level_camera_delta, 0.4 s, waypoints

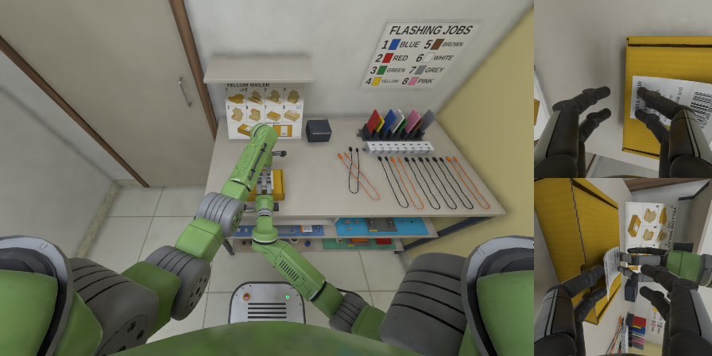R -12 680 414, -2 31 95, -1 -95 31, 50, tips 18 -33 147, 18 33 147, -18 33 146, -18 -33 147. L -12 705 535, 0 98 21, 2 21 -98, 36, tips 19 27 147, 18 -26 146, -18 -26 146, -18 26 147. Base. Head 0 56. Camera 795, 0 83 56, 100 0 0

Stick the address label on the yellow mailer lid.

R502501484500500500501t500500500i500501500m500500500r500501500 L500500500500500500505t500502500i500497500m500497500r500502500 B500500500
